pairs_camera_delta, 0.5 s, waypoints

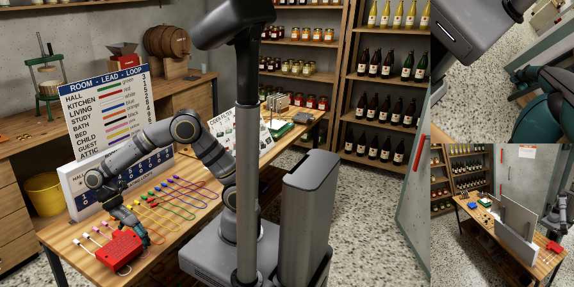R -254 293 998, 3 90 44, 80 24 -56, 81, tips 13 -26 94, 18 104 95, 3 105 96. Base. Camera 823, -4 -90 -44

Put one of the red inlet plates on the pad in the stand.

position x=-41 y=-2 z=+36 thumb thumb_x=+0 thumb_y=+0 thumb_z=+0 index index_x=+0 index_y=+0 index_z=+0 middle middle_x=+0 middle_y=+0 middle_z=+0
